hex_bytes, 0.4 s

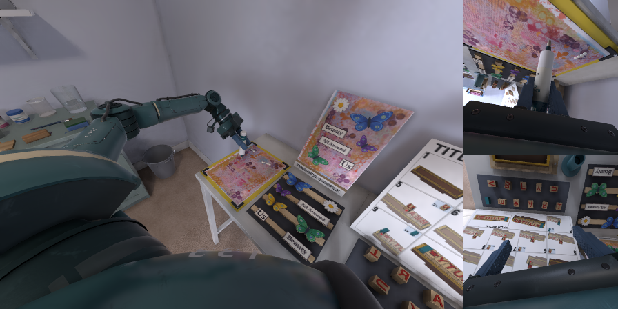R 437 217 80, 0 100 0, -85 0 53, 110. L 56 390 480, 63 70 -33, 46 0 89, 23. Base. Camera 486, 0 68 73, 100 0 0

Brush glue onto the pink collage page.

8008008008008008000008127E3853800800800E13800800800
